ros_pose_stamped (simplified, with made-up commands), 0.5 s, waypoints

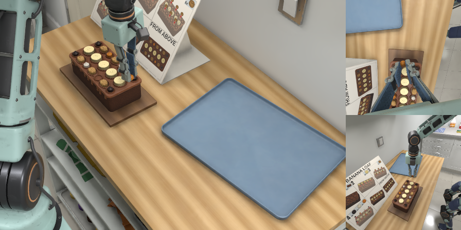R 461 286 144, 2 -4 -100, -94 -33 0, 15. Base. Camera -61 -625 1066, 41 56 -72, 81 -59 0
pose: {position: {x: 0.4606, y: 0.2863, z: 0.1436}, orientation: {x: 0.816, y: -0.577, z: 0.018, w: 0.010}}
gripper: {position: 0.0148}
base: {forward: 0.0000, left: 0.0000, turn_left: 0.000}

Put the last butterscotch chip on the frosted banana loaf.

pose: {position: {x: 0.4144, y: 0.3727, z: 0.1336}, orientation: {x: 0.812, y: -0.583, z: 0.014, w: 0.011}}
gripper: {position: 0.0120}
base: {forward: 0.0000, left: -0.0001, turn_left: 0.000}
